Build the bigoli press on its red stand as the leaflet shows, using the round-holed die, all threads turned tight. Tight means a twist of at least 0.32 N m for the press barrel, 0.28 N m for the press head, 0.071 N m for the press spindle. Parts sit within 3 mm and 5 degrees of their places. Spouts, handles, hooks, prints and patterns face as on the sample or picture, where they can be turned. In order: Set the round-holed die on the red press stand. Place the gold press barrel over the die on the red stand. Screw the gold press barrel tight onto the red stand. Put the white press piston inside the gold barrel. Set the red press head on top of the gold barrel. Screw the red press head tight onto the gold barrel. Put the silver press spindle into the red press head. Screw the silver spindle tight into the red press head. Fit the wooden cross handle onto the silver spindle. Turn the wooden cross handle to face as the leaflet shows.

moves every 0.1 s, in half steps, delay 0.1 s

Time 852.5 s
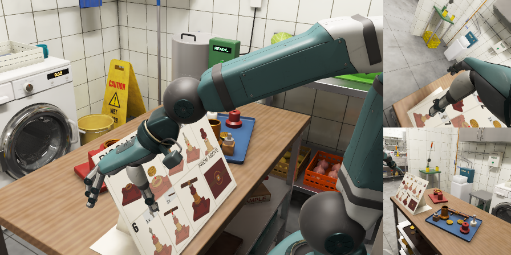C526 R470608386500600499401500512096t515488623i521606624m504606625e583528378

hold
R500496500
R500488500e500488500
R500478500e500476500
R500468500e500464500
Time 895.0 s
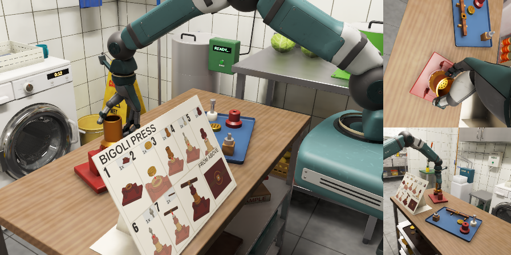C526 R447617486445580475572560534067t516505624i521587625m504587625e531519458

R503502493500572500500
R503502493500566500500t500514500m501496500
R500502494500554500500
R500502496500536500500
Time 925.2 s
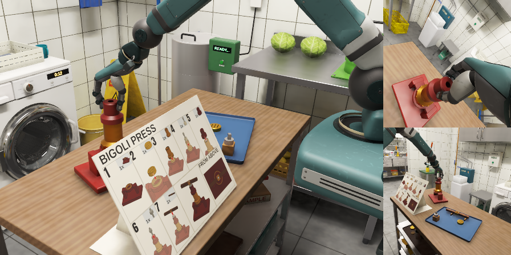C526 R447600485500600500407500537037t515520624i521572626m504573625e544500451

R501490496514478492500t500490500i500509500m500510500
R498482495524458484500t500479499i500522499m500523499
R494482493531436469500t500482500i500520499m501518500
R495486491534420457500t501489500i500511500m501510500
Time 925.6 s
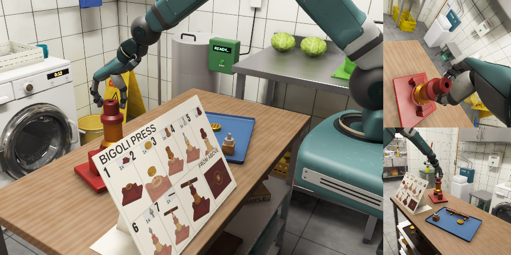C526 R447598485505599509402503522060t514509625i521584626m503584625e544500451

R495492491531410450500t501497500i500502500
R497498492523408447500
R498504493516406448500t500501500
R500506494511404451500
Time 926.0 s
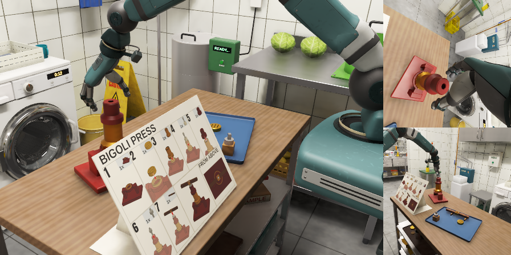C526 R446596484522589540413537466081t515499624i521595626m504595625e537507451

R505508493507402455500
R510510497502398462500
R513514499501396475500
R515516500501394487500
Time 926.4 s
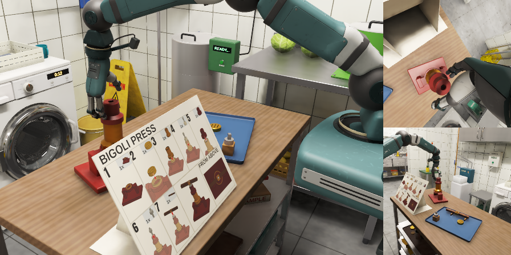C526 R447597484509580560480560423080t515499624i521594625m504595625e528520451

R516514502502392494500
R515514506501392496500
R513516510501396498500
R511516511501404498500
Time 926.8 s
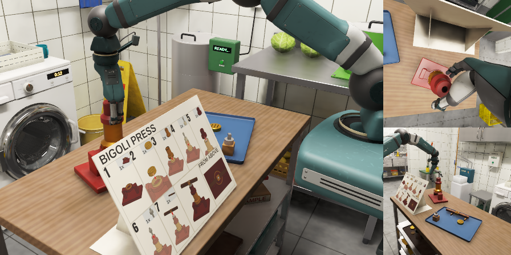C526 R448600484472579554536561429080t515499624i521594625m504595625e531515451

R507512509501424498500
R504506506501448498500
R501504503501472498500
hold
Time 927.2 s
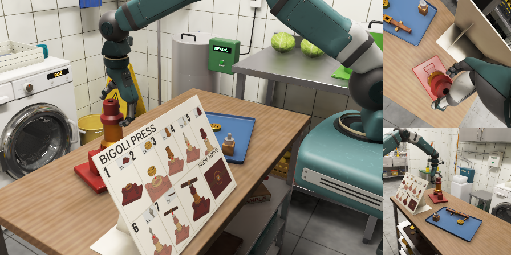C526 R449603485448580531569560460080t515499624i521595625m504595625e533512452

R500500500500500500500
hold
Rt500505500i500495500m500495500
hold
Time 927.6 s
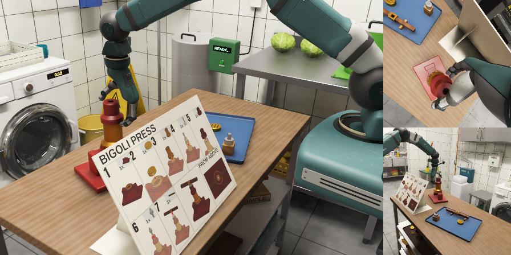C526 R449603485447580528570560462080t515499624i521594625m504594625e533512452

R500502500500504500500t500505500i500495500m500495500
R497502497500530500500t500505500i500495500m500495500
R495500491500560500500t500505500i500495500m500495500
R492498488499588502500t500499500i500495500m499500500
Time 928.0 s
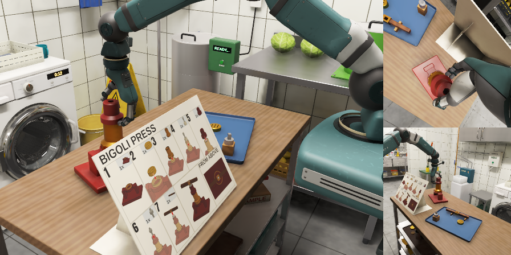C526 R449603485452580536564560452068t515505624i521588625m504588625e533512452

R489500489501606503500t501505500i500498500m500500499
R486500492500614504500t501510500i500496500m500499499
R480500496499618504500t501515500i499493500m500496500
R481502499499618504500i499492500
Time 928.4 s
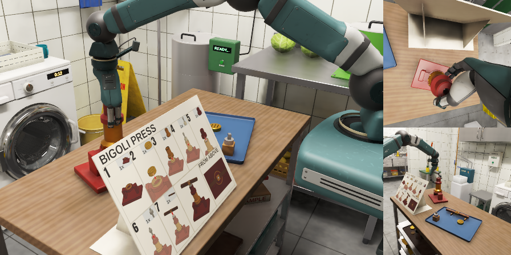C526 R448603484489579560512561422065t515507624i522587625m504588625e529518451

R481502503499618504500t501513500i499489500m500494500
R484504509498618506500
R484504513498616506500
R489504517497618503500t500514499
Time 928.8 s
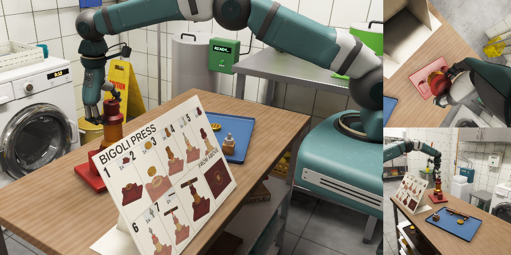C526 R446603484535581547447559439064t515507625i522586626m504586625e524528453

R493504519497618503500
R496504520497618503500
R500504522495618502500
R505504521495618502500
